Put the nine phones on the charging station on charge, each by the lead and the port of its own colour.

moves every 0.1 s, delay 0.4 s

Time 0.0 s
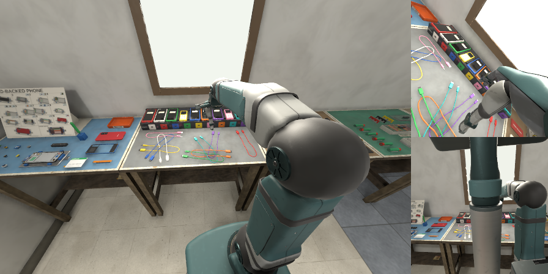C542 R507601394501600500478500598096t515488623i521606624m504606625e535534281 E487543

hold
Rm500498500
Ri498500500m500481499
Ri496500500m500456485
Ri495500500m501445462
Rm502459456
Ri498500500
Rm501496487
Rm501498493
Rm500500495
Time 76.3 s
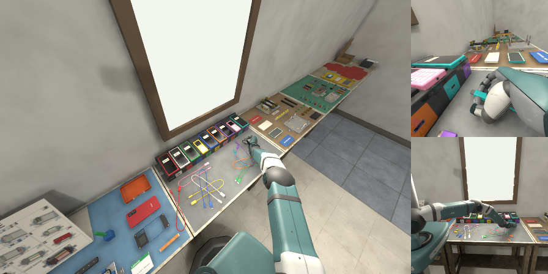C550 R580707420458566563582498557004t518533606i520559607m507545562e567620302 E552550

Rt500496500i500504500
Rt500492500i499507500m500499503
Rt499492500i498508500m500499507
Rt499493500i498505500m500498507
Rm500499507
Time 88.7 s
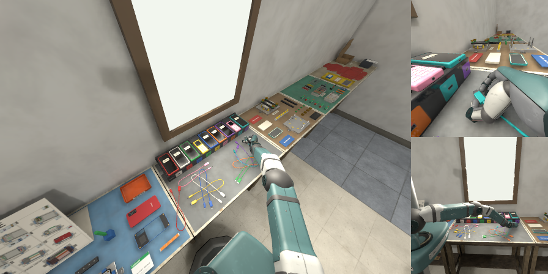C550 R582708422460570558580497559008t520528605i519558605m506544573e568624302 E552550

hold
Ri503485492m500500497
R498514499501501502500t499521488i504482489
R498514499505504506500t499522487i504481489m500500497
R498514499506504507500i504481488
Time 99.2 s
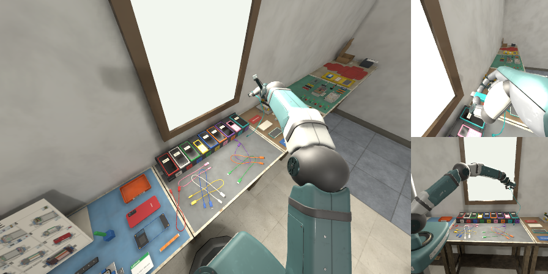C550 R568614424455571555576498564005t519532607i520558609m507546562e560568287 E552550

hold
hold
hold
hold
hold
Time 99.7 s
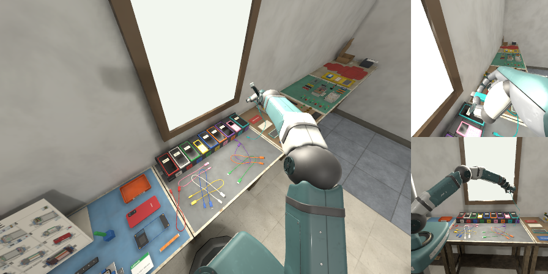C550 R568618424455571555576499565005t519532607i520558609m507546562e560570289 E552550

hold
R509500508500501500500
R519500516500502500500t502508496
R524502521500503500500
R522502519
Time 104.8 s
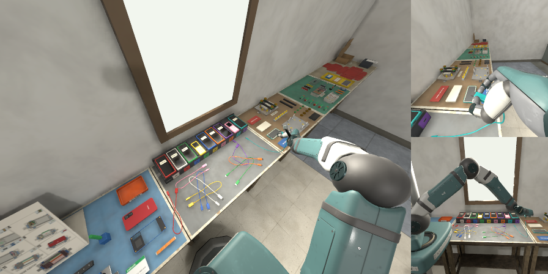C550 R614659387472571565591498541005t520532607i518558609m507546563e578564280 E552550

R475547521500495500500
R479546525500496501500i498490494
R480541527501496501500t501509495i501488493
R480532527502497501500t501511494i502487492
R481524527502497501500t501512493i502485491m500500501
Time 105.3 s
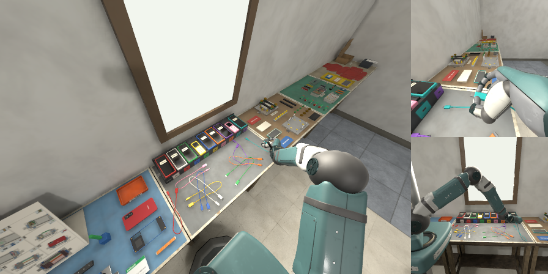C550 R595683391466571562586498550005t519532607i520558609m507546562e574577290 E552550

R480520527502497501500t501514492i499484489
R480519527503497501500t502515491i500483488
R479519527503497502500
R481517525502498502500
R485514520502498501500i503483489
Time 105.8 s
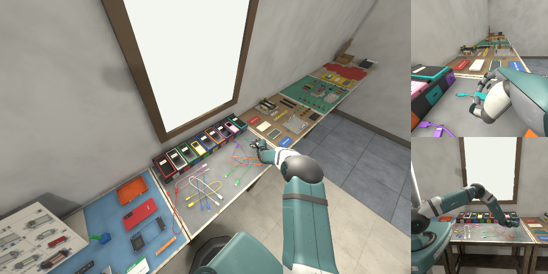C550 R586697404461569561584498555005t519532607i520558609m507546563e570597299 E552550

R490511514
R493509509501499500500t500514492i503484490
R496506505t500510495i502488493m500500499
Rt499507496i501490494
Rt500509495i501489493
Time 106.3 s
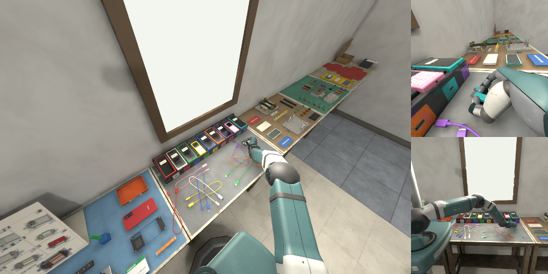C550 R576706416457566562581498558005t520532607i519558609m507546563e566613302 E552550

R499504500t500511494i502487492
Rt500513493i503486492
Rt500514492i503485490
Rt501516491i502483489
Rm500500501
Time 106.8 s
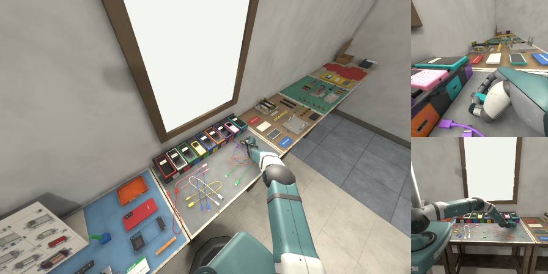C550 R576706418457566562581497559005t520532607i520558609m507546562e566616302 E552550

R500500500500500500500
hold
R500501500
hold
R500500500500500500500
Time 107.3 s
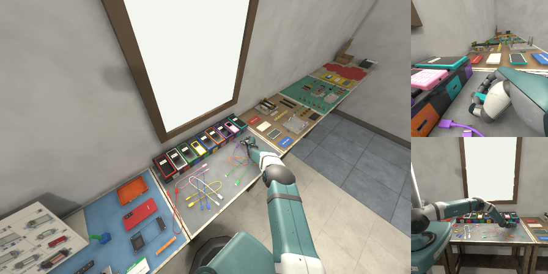C550 R576706418457565562581496559005t520532607i518558609m507546563e566616302 E552550

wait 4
Rt500509496i502490495
Rt500501500i500499500
Rt500498500i500502500
Rt500495501i499504499
Rt499491499i499511499m500499502
Rt498492499i499511499m500498506
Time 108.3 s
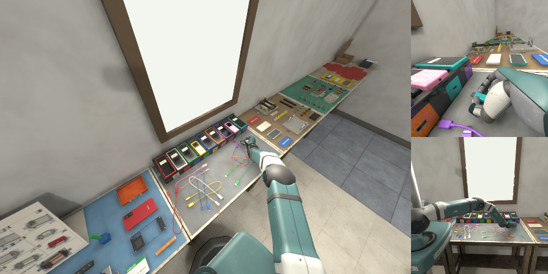C550 R576706418457565562581496559005t520532607i518558609m507546563e566616302 E552550

Rt498498499i499510499m500498507
Rt498502499i499506499m500499507
R500501499m500500502
R501502496499501501500m500500503
R502503495498501502500i499500500m500500503
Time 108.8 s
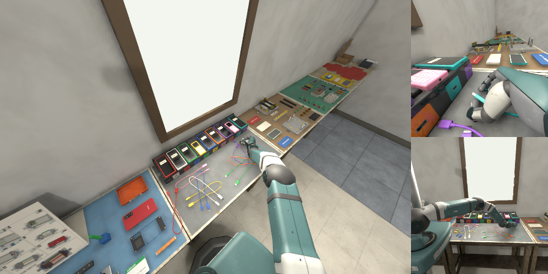C550 R576706418457565562581496559018t519523607i517568608m507544567e566616302 E552550

R502504496i500499501m500500504
R501505497499501501500i500498501m500500502
hold
Ri499499501
Ri499499501
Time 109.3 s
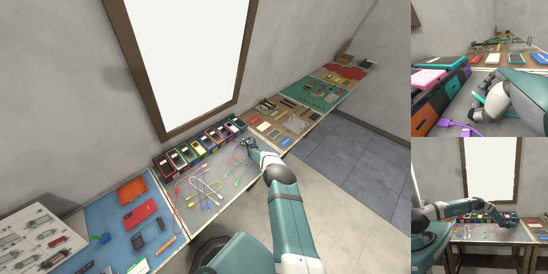C550 R577706417457566562581498558017t517525606i517571606m506543573e566614302 E552550

hold
Rt500504500i499496501
Ri500496500
Ri500496500
Rt500502500i500496500
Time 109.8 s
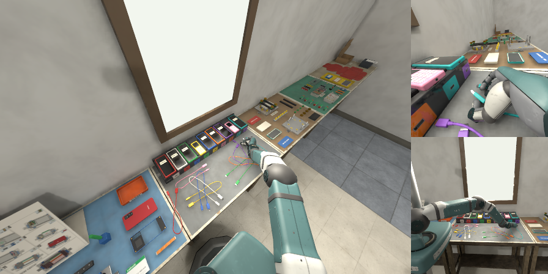C550 R577706416457565562582498558016t517526606i518569607m506543575e566614302 E552550

Rt500502500i500496500
Ri500496500
Rt500502500i500495500
Rt500503500
Ri500495500
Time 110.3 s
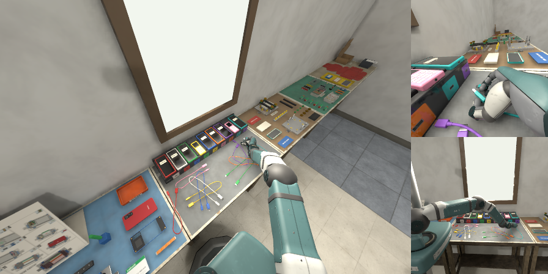C550 R577706416457565562582498558010t517530606i518565607m506543575e566614302 E552550

Rt500503500i500495500
hold
R498508500t501498500i500501500
R498510500t501506496i501494497m500500498
R498511500t502514492i502488493m500500497
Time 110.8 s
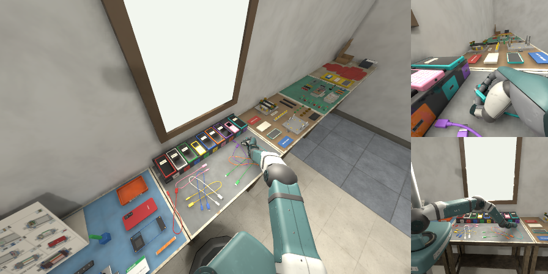C550 R577706416457565562582498558004t517533606i518560608m507543575e567614302 E552550

R497511500t502519489i503484491m500500497
R497509500t501519489m500500497
R497509500t501520489i500486491m500500497
R496511500i502485491m500500497
Rm500500497
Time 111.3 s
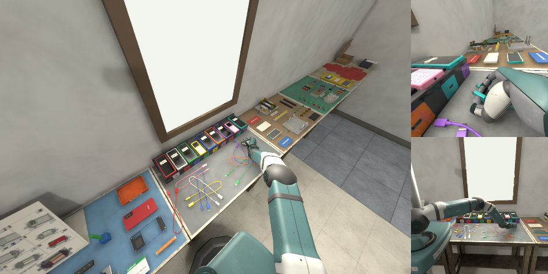C550 R578707416458566562582498558000t519534606i522554606m506544572e567616302 E552550

Rt501520488i503484490m500500497
hold
hold
R500502501500500500500t501521488i503484489
Rt500515491i502489492
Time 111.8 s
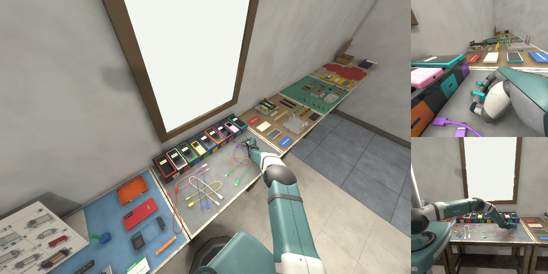C550 R578707417458565563582497558000t519535606i519554607m506545570e567616303 E552550

Rt499503497i500502498m500499501
R498502500t498493500i498512500m500499504
Rt498490501i498513501
Rt498489502i498512502m500499504
Rt498491501m500500503
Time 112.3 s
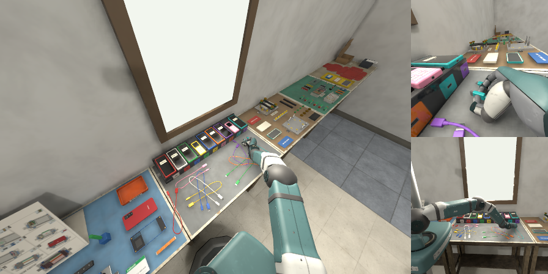C550 R578707416458566563581497558000t519535606i519554607m506545570e567615302 E552550

Rt497494501m500500501
Rt497495501
R498502500499500501500t498501500i500497499m500500499
R496502499t500509498i502490496m500500497
R496499499499500501500t501517494i503484492
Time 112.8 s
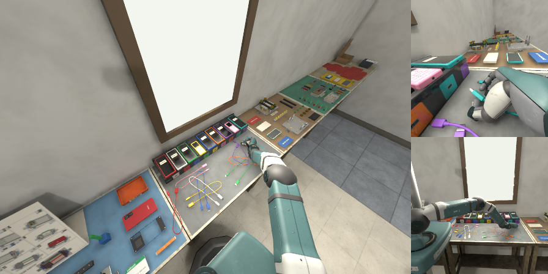C550 R578707416458565563582497558016t518525606i517568608m506544575e567615302 E552550

R499494500t501518493i503484492
R500491500t500507500i500495500
R500490499t498491510i498509510m500500501
R500492500t497478514i497524514m500500502
R500495500t497474511i497529513
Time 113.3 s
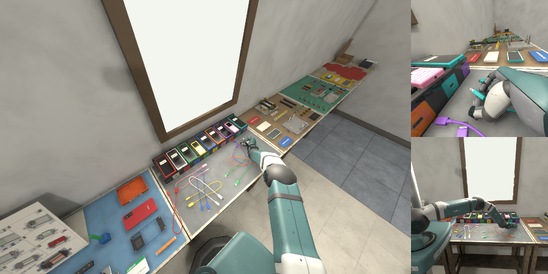C550 R577706416457566562582499558000t518535603i519557603m506544572e566614302 E552550

R500498500t497479506i498520506m500500502
R500497500i499508502
R500497500
R500497500
R500497500t501500500
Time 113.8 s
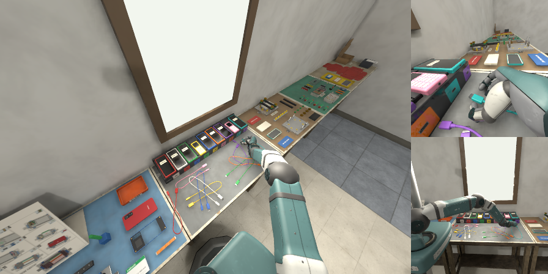C550 R577703416457566562582499558034t515514617i516582619m506544573e566610302 E552550

R500497500
R500498500
R501497499
R502487497500501501500
R504476495
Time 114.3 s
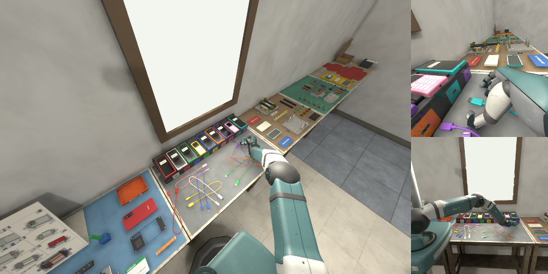C550 R577702416457566562582499558043t514507618i515586620m506544574e566609302 E552550

R506465494500501500500
R506462493
R504473495
hold
R500500500500500500500
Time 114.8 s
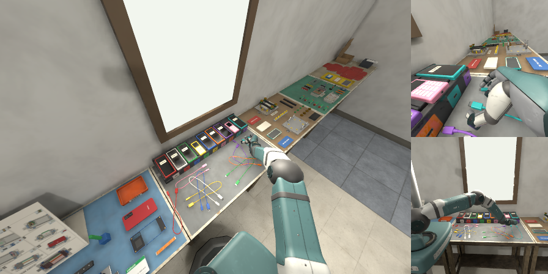C550 R578693414457565563582500557043t515508618i515586620m506544574e567600300 E552550

hold
R500501498t500502498i500496495
R501512488499500499500t501512488i501488488
R501526477497499498500i501489489
R501535470497498497500t501509491i501491493
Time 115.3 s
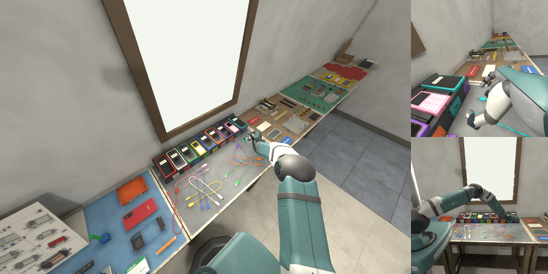C550 R579686413458566563583500556043t515508618i515586620m506544574e567594298 E552550

R501534469497498496500t501506497i501493498
R501523479t501503499
Ri501496500
Rt500501500
Rt500503500i500499500
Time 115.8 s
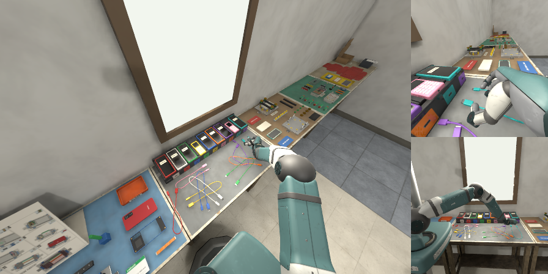C550 R580697403459569560582498557023t516520607i517573607m506544574e568595299 E552550

Rt499500500
R500500502t501505498i501494498m500500498
R496499516499499500500t500502499i500498499m500500499
R492499532499498500500t501509498i501492497m500500498
R490501540499497500500t500500501i499503501m500500501
R491505537
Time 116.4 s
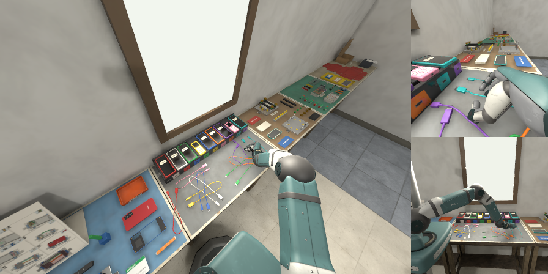C550 R580701400460570559581498558016t517524606i518567607m506544574e568596299 E552550

R495510524500499500500i499505502
R498515509
R499515501
R499511499
hold
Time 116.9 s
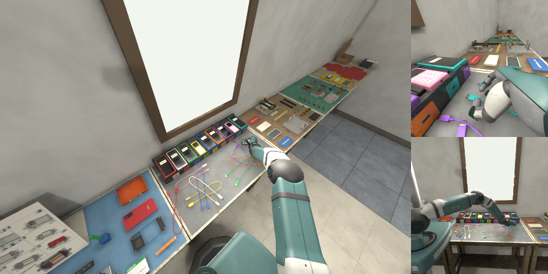C550 R576702415458571556579499561013t517528606i517567607m506544574e566610302 E552550

R500502499
hold
R500501499500500500500t500499501
Rt500504500i500495500
R500504500
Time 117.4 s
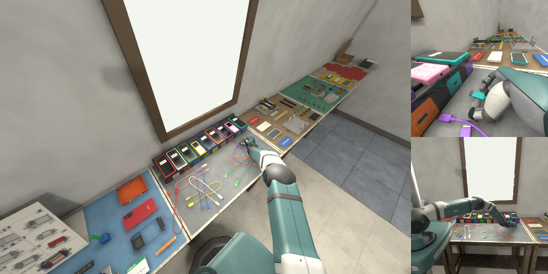C550 R575707416457571556579499561014t517527606i517568608m506544574e566614302 E552550

R500507500t500504500i501495500
R500508499i501495500
R500510499
R499511500t499503500i500495500
R499511499t498498500
R498512499i500496500
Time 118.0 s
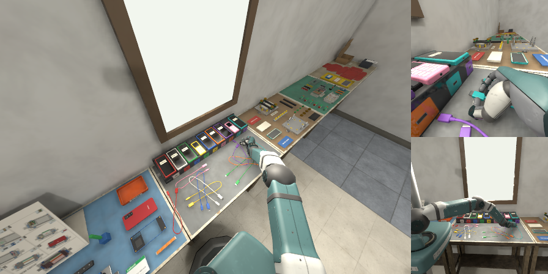C550 R576708417458571557579498561009t519530606i518563607m506544574e566615303 E552550

hold
R498513498i500496501
hold
Ri500499501
R497514497t498507498i500495498m500500499
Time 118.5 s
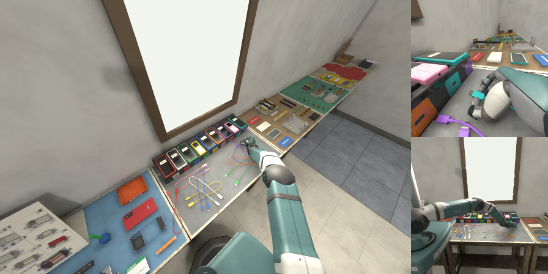C550 R576708418458570557579498561008t520529606i519560607m506544574e566616303 E552550

Rt499514495i502489494m500500497
Rt500520491i503483490
R497513498m500500497
Rt499518491i502483490m501500497
Ri503482490m501500497
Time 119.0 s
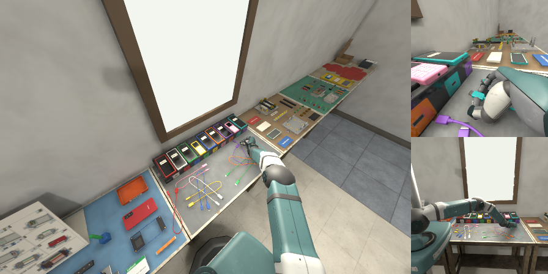C550 R576708418458570557579498561006t520531605i519558606m506544573e566616303 E552550

Rt500518490m500500497
R498514498499500501500t500521488i503480488m500500497
R498514498502502504500t500523486i504478486m500500497
R497514498506504507500i504477485m500500497
R497514498505504506500m500500497
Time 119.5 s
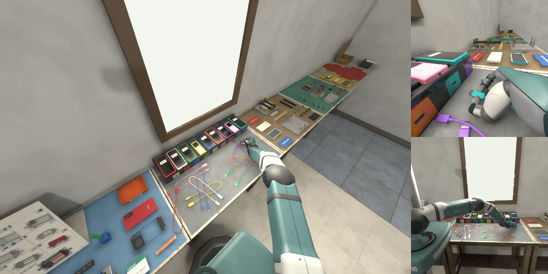C550 R576708418458570557579497561005t520532606i519559607m506544569e566616303 E552550

Rt501523485
Rt502525484i505476483m501500497
hold
hold
hold
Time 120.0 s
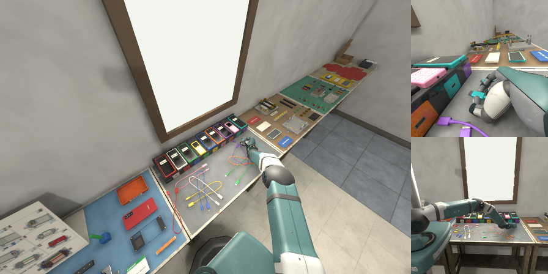C550 R576707418457563564582497558005t520532607i519558608m506545566e566617303 E552550

R497511498496500501500
R498507498494499499500t501524484i505477484
R498503498493498498500
R497499499493498499500
R494495504496499500500t501523485i505478484m500500499
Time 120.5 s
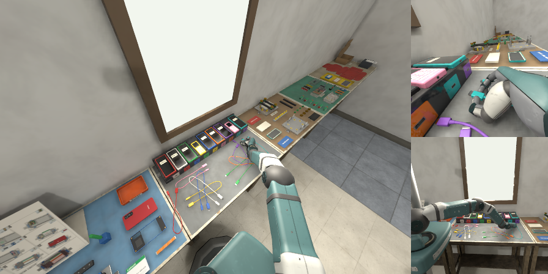C550 R576707417457565562581497558005t520532607i519558608m506546564e566617303 E552550

R491492508500499501500
R493493507t500519488i504481487m500500499
Rt500515491i504484490m500501498
Rt499511493i502488493
Rt499511494m500500499
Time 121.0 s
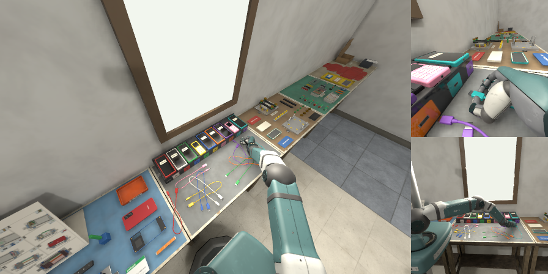C550 R574706418456570557579500561004t520532607i518558608m507545563e565615302 E552550

R499499501
R497495507502497497500
R495492513503495493500
R496493512503495493500
R497497508503497496500
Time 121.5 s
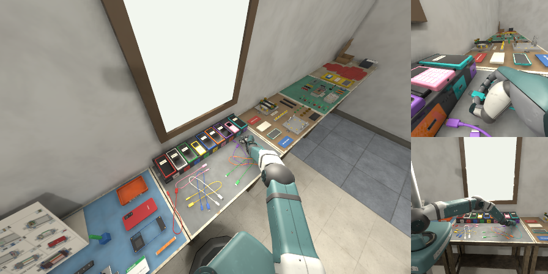C550 R573705419456569557579500561005t519532607i518558609m507546561e565615302 E552550

R497500504
R497500503501499499500
R498499502
R498499501
R498498500t500510495m500500501
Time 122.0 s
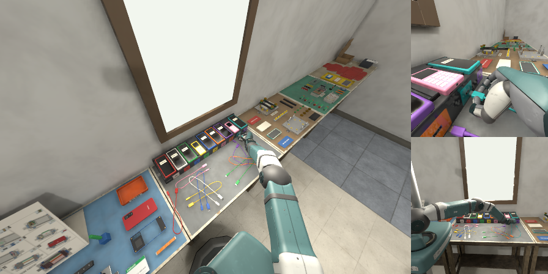C550 R571703424458570558575491565005t519532607i518558609m507546561e563619302 E552550

hold
Rt501512493i503487492
R499499501t500514492i503485491
R499500501t501516491i504483489
R499501501t501518489i504481487
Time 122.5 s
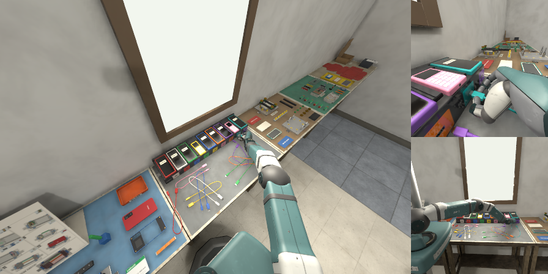C550 R570702424458570557574490566005t519532607i518558609m507546562e563619302 E552550

R499501501500500500500t502520488i505480486
Rt502521487i505479485
hold
hold
hold
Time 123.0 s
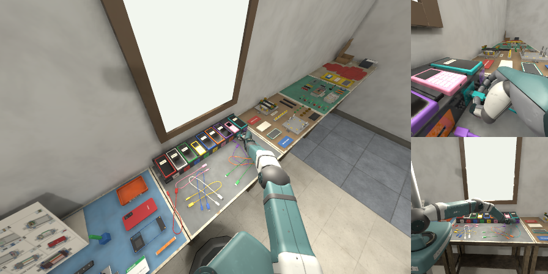C550 R570702425458570557574490566005t519532607i518558609m507546562e563619302 E552550

R499499501t502519488i505480486
Rt501516491i503484489
R499498502t501513493i503486491
R498498502t501511494i503487492
Rt501510495i502488493
Rt501509496i502489494
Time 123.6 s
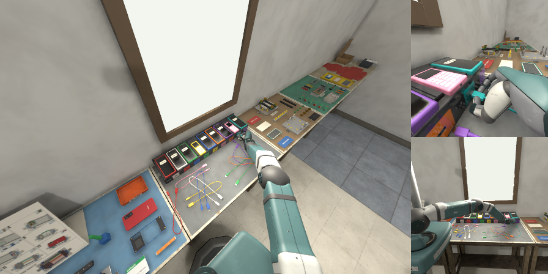C550 R570702425458570557574490566005t519532607i518558609m507546562e563619303 E552550

Rt501508496
Rt501507497i500490494
hold
Ri502491495
Ri501490494
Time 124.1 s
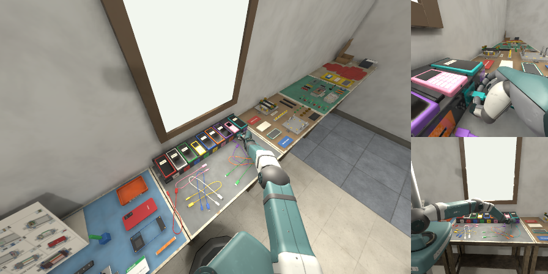C550 R570702425458570557574490566005t518532607i520558609m507546562e563619302 E552550

Rt502515492i502484489m500499502
Rt503524485i504476482
R498500502t504527482i506474479
R497500503m500500499
R496499504500499500500
